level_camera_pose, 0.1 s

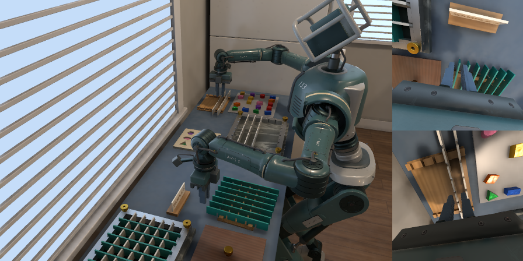R 119 731 1622, 0 100 -1, 95 -1 -32, 17. L 17 720 803, 0 100 0, 39 0 92, 17. Base. Camera 799, -1 51 86, 100 1 0
R530683656500600499595499468017 L504680451500600500539500592017 B500500500

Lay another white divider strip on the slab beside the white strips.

R529684657500600500595500468017
